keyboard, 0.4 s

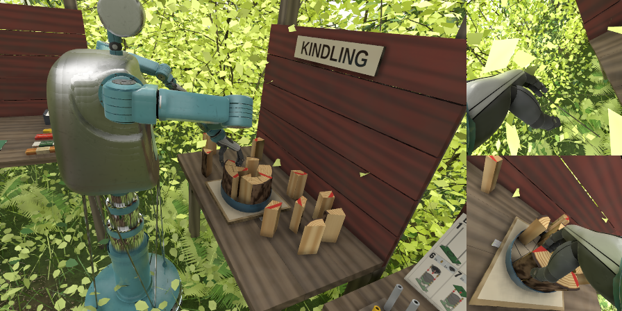R 31 547 976, 0 100 -3, 100 0 9, 42, tips 15 17 124, 21 73 125, 4 75 126. L -264 452 1448, 0 100 0, -61 0 -79, 62, tips 15 -8 124, 21 -85 126, 4 -85 126. Base. Camera 1487, 4 46 89, 100 -8 0

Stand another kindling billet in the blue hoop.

R> r1 x13 thumb -1 -20 4 index 0 12 2 middle -1 9 2 L> d15 s12 e13 z12 thumb 0 6 0 index 0 -7 0 middle 0 -6 0
